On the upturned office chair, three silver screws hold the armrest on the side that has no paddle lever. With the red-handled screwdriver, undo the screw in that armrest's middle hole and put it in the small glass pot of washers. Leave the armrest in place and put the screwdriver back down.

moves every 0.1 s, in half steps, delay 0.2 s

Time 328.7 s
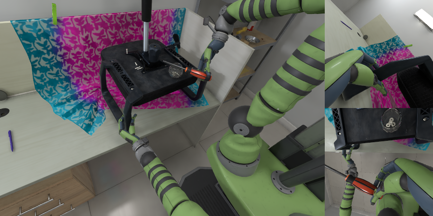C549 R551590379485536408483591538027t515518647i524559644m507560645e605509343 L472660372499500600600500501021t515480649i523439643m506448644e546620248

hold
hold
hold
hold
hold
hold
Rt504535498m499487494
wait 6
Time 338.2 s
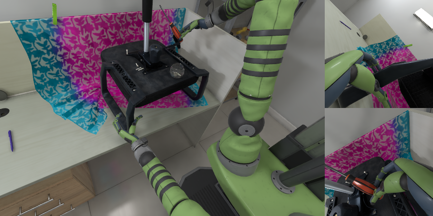C549 R531594470426561473487527595027t516518647i523560644m507560644e573515373 L471660373500500600600500500088t516512642i524409644m506409644e546620248

R402524597543498493500 L492496483t499493502
R400530595542492485500 L494496465t499492502
R407536590541488477500 L493496441
R413540586538484470500 L491494418t499492501
R424540580534484466500 L494494401
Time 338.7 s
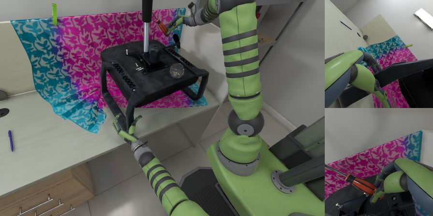C549 R513598490427568491487500599027t516518647i523560644m507560644e552525381 L471661371500501600600500500087t515511643i524409644m506409644e546620248

R435540575531484461500 L495492391t500493501
R448534566529484459500 L500492393
R459528560527484457500 L502488396t500505499
R468522553525484457500 L503488404t500507499
R472520547523484454500 L502488412
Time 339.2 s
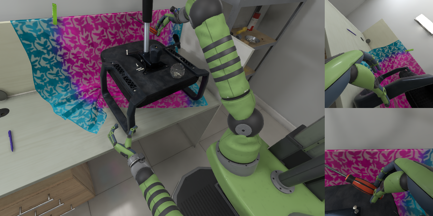C549 R499607506449586501473482595027t516518647i523559644m507560644e534541390 L470660351500500600600500500079t515503644i524409644m506409644e544616229

R475518539523482454500 L501488422t500503499
R474518531521482454500 L502490432
R475520525521480456500e460552511 L502492452
R476522519519480460500 L503494472
R472538517514484467500
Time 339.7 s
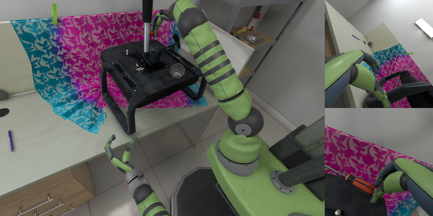C549 R495611514476596511456479587027t516518647i523559644m507560644e527551394 L470658336500500600600500500085t515509643i524409644m506409644e545613216

R468552516511488479500
R470558513505494489500
R475552511
R485534506
hold
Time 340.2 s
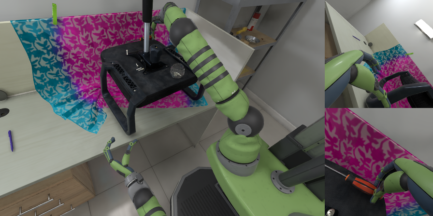C549 R491620518489598516446481582027t516518647i523559644m507560644e523558395 L470658335500500600600500500085t515509643i524409644m506409644e545612215

hold
hold
hold
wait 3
R504496500
L504496500
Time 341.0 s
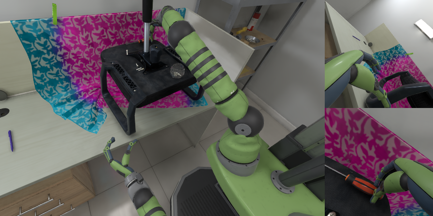C549 R489623518489598516446481582027t516518647i523559644m507560644e522561396 L470658335500500600600500500085t515509643i524409644m506409644e545612215

hold
hold
Rt502535498i497479492
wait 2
R503496494
R503498492500498500500
R501500490
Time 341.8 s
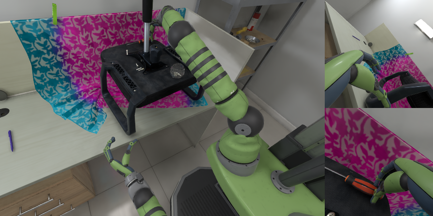C549 R489623518489598516446481582027t515518647i523559645m507560645e522561397 L470657335500500600600500500085t515509643i524409644m506409644e545612215

R501502488
R501506488
R501506490500498500500
R501506492
R502506496
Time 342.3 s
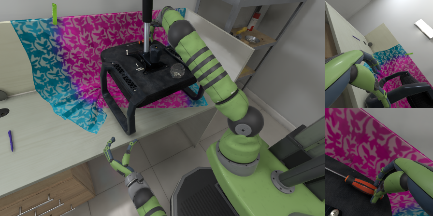C549 R489624517489598516446481582027t515518647i523559645m507560645e521560395 L470657335500500600600500500085t515509643i524409644m506409644e545612215

R502506498
R504506498t504535498i497479491m498486493
R504506498
R504508498
R502498498
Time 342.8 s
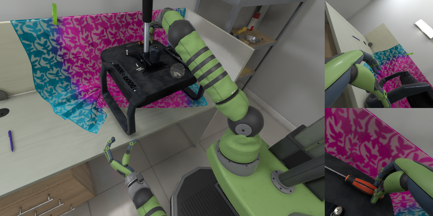C549 R489625516489598516445481581027t515518647i523559645m507560644e521560395 L470657335500500600600500500085t515509643i524409644m506409644e545612215

hold
hold
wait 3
R504498498t503520500i498488495m500492496
Rt500502500i500499500m500499500
Rt500499500i500501500m500501500
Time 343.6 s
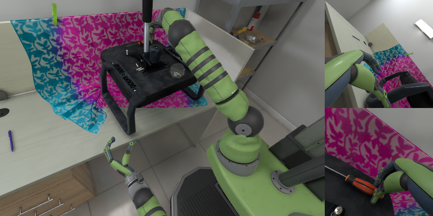C549 R489625516489598516445481581027t515518647i524559645m506560644e521560395 L470658335500500600600500500085t515509643i524409644m506409644e545612215

Rt500498500i500501500m500501500
Rt500498500i500501500m500501500
Rt500498500i500502500m500502500
Rt500492499i499511499m500509499
Rt500491499m500509499
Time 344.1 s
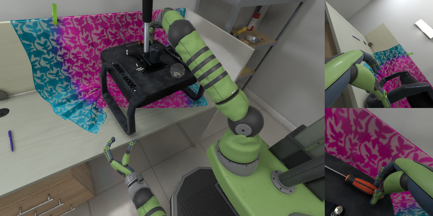C549 R489625516489598516445481581033t515515646i524562645m506563645e521560395 L470657335500500600600500500085t515509643i524409644m506409644e545612215

Rt500495499i500506499m500506499
Rt500501500
Rt500502500
hold
R504490500
R504476500
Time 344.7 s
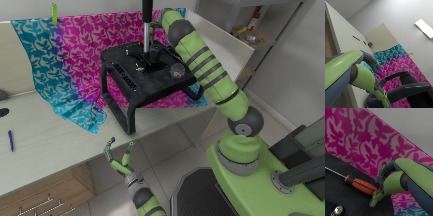C549 R489625516489598516445481581047t515510646i523572644m506572644e521560395 L470657335500500600600500500085t515509643i524409644m506409644e545612215

R510456499500502502500
R521438496497504508500
R535430490494510515500
R550432484489516527500
R557444478486520535500
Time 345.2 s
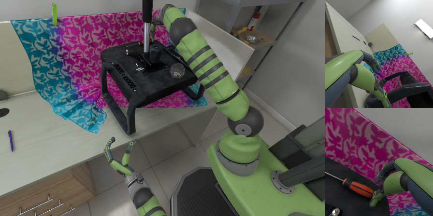C549 R490620516488598515446481582047t515511646i523572644m506572644e522558395 L470658335500500600600500500085t515509643i524409644m506409644e545612215

R551458474481520540500e535452490
R542468471481520542500
R534474466479518544500
R533476460479518544500
R534474452477516546500
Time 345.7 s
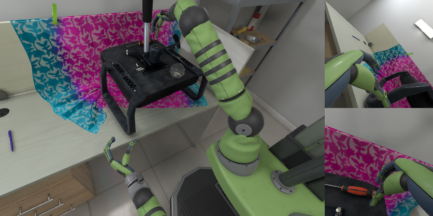C549 R497610512467594508462479590047t515511646i523572644m506572644e529547392 L470657335500500600600500500085t515509643i524409644m506409644e545612215

R539472446477516544500
R543468439475516543500
R552464432473516541500
R565460423471518541500
R576458416468518536500
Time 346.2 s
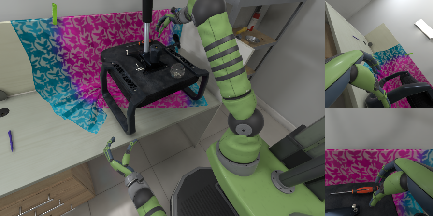C549 R504604501440580499479486597047t515511646i523572644m506572644e540535388 L470658335500500600600500500085t515509643i524409644m506409644e545612215

R585458411464516532500
R591462408461512524500
R596468406460508517500
R598474405459502509500
R596482403457498503500
